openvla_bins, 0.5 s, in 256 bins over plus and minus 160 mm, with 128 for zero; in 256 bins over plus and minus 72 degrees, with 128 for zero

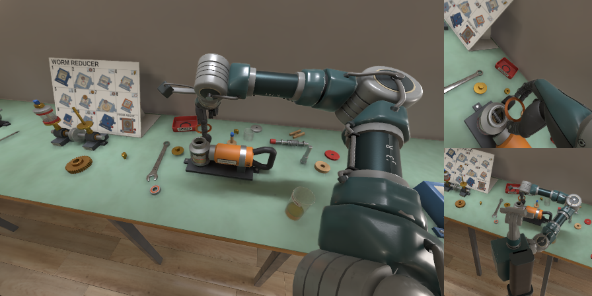R -63 -72 544, -4 73 68, -20 -67 71, 52, tips 16 13 124, 23 81 126, 6 80 125, -10 41 61, -21 40 55. Base. Head -30 42. Camera 1335, 0 -74 -67

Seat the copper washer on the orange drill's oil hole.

123 146 133 128 129 129 100 128 128 128 128 128 128 128 128 128 128 128 128 128 128 128 128 128 128 128 128
